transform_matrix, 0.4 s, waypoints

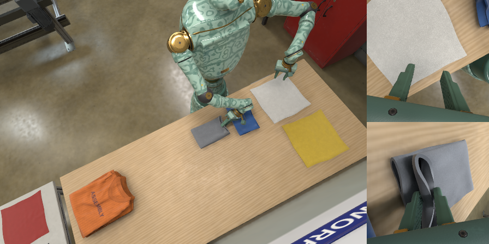R 397 -131 849, 6 -72 -69, -1 -69 72, 20. L 330 295 1012, 6 -6 -100, -70 -71 0, 42. Base. Camera 765 -480 2189, -36 8 -93, 44 89 -9
right matrix: 0.998 -0.013 0.055 0.397 0.031 -0.692 -0.721 -0.131 0.047 0.722 -0.691 0.849; gripper: 0.020
left matrix: 0.708 -0.704 0.062 0.330 -0.701 -0.710 -0.060 0.295 0.086 -0.001 -0.996 1.012; gripper: 0.042
base: 0.000 0.000 0.000

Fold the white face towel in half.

right matrix: 0.998 -0.013 0.056 0.398 0.031 -0.691 -0.722 -0.122 0.048 0.723 -0.689 0.852
